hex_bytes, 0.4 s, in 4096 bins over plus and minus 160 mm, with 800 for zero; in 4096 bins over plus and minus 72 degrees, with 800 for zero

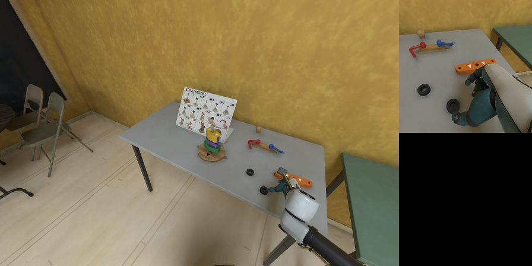R 340 616 396, -29 82 50, 86 0 50, 41, tips 15 9 125, 15 85 126, 6 43 75, -10 40 66, -22 39 59. Base. Camera 722, 0 62 78, 100 0 0

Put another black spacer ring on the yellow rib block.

71382B85C7FC7F980D936800800800800800800800800800800800800800800800800800800
